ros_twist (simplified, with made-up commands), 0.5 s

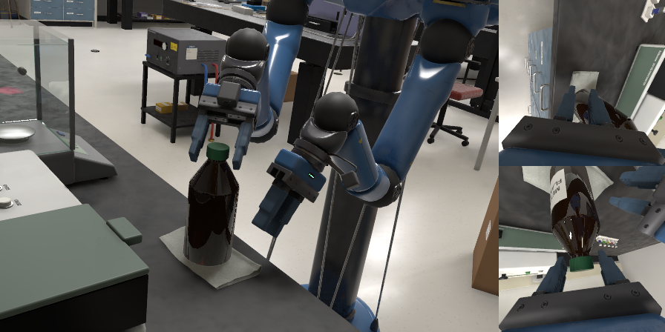R 710 76 193, 69 32 -65, -42 91 0, 60. L 653 156 79, 57 -12 -81, 78 -22 58, 26. Camera 1313 541 492, -77 -51 -38, -59 80 12

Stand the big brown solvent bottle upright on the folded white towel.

right_twist: {linear: {x: -0.058, y: -0.026, z: 0.064}, angular: {x: 0.00, y: 0.00, z: 0.00}}
right_gripper: {position: 0.060}
left_twist: {linear: {x: 0.000, y: 0.000, z: 0.000}, angular: {x: 0.00, y: 0.00, z: 0.00}}
left_gripper: {position: 0.026}
